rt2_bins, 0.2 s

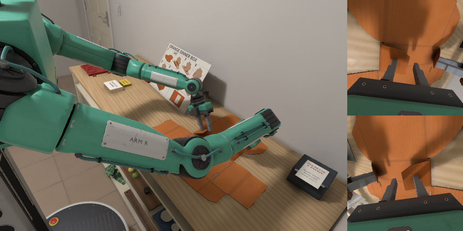R 747 -141 872, -15 49 -86, 25 -82 -51, 41. L 705 -7 869, 14 -48 -87, 26 -83 50, 41. Base. Camera 208 -625 1474, 38 73 -57, 90 -43 5

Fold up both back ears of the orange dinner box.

0 127 130 116 120 125 129 160 127 127 116 136 130 128 159 128 128 128
